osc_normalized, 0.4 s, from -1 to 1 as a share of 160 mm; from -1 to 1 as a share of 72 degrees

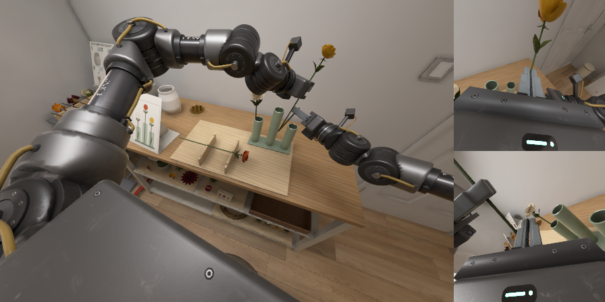R 659 35 328, 60 80 -1, 61 -47 -63, 5. L 666 33 417, 79 -50 -36, -54 -84 -1, 2. Camera 119 37 649, 58 31 -75, 47 -88 0

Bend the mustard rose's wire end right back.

[-0.048, 0.037, 0.042, -0.058, -0.076, 0.003, 0.99, 0.000, 0.000, 0.000, 0.000, 0.000, 0.000, 1.00]
